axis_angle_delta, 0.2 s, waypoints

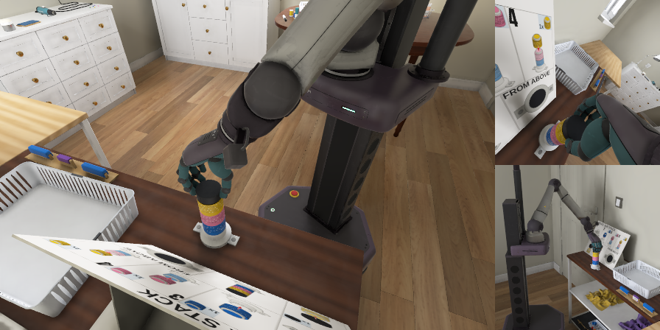R 511 30 154, -1 1 -100, 60 -80 -1, 43, tips 16 17 124, 21 75 125, 4 75 125, -12 69 122, -27 71 109. Base. Camera 671 338 525, -48 -57 -67, -76 65 -1

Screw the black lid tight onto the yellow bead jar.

position: 0.1 -0.4 -0.3; rotation: 0.00 0.00 -1.00 47.9; gripper: 2.8; thumb: -0.1 1.6 -0.3; index: 0.0 -1.2 -0.2; middle: 0.0 -0.6 -0.1; ring: 0.0 0.0 0.0; little: 0.0 0.0 0.0
base: 0.0 0.0 0.0
